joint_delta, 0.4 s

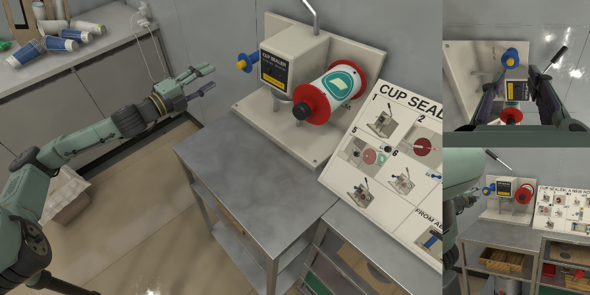R joints -90 72 78 131 -16 -44 29, 794 171 1034, 100 3 0, 0 1 100, 46. Torso joints 597. Base. Camera 509 -387 1446, 30 59 -75, 81 -58 -13

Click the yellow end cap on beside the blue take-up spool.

done
